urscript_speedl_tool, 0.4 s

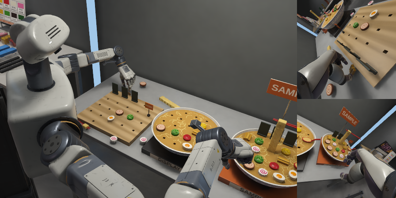R 308 660 614, 18 98 11, 85 -21 49, 35, tips 15 22 125, 24 71 125, 7 71 125, -10 40 66, -22 39 60. L -102 856 1379, 5 100 5, -65 0 76, 21, tips 15 -22 124, 15 -72 125, 6 -43 74, -10 -40 66, -21 -39 60. Base. Camera 888, 2 56 83, 100 -3 0

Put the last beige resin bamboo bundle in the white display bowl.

speedl(in_tool([0.000, 0.000, 0.000, 0.00, 0.00, 0.00]), a=5) # right
rq_move(162) # right
set_thumb([0.000, 0.000, 0.000]) # right
set_index([0.000, 0.000, 0.000]) # right
set_middle([0.000, 0.000, 0.000]) # right
set_ring([0.000, 0.000, 0.000]) # right
set_little([0.000, 0.000, 0.000]) # right
speedl(in_tool([0.000, -0.001, 0.065, 0.01, 0.00, -0.01]), a=5) # left
rq_move(200) # left
set_thumb([0.000, 0.000, 0.000]) # left
set_index([0.000, 0.000, 0.000]) # left
set_middle([0.000, 0.000, 0.000]) # left
set_ring([0.000, 0.000, 0.000]) # left
set_little([0.000, 0.000, 0.000]) # left
set_base([0.000, 0.000, 0.000])
